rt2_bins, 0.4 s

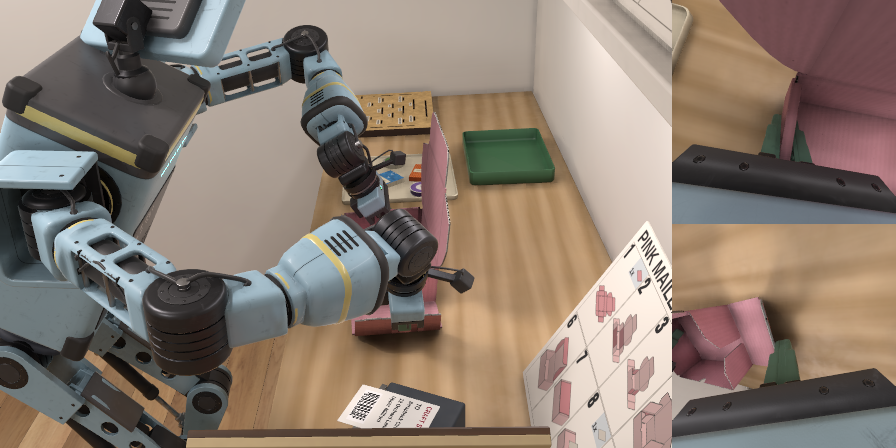R 562 -220 63, -3 38 -92, 7 -92 -39, 0. L 556 135 25, 50 6 -87, 6 -100 -4, 10. Base. Camera 576 -1161 764, -10 87 -48, 99 7 -8

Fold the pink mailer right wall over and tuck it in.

0 126 150 125 131 129 129 255 128 128 128 128 128 128 238 128 128 128
